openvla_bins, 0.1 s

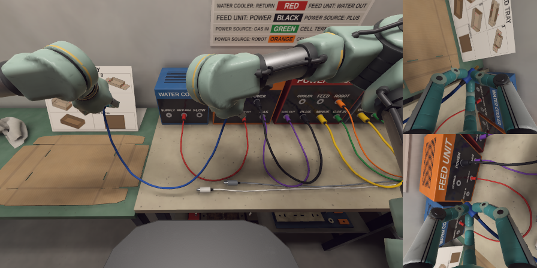R 89 -83 496, 28 0 96, -27 96 7, 10, tips 0 -11 144, 13 6 146, -13 6 146. L -300 -94 506, -30 4 95, -29 -96 -5, 10, tips 0 10 145, 13 -6 146, -13 -6 146. Base. Head 0 45. Camera 529, 0 -71 -71

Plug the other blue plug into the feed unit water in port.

129 128 128 128 119 119 0 128 128 128 128 128 128 128 128 128 146 127 129 128 138 136 0 128 128 128 128 128 128 128 128 128 128 128 128 128 128
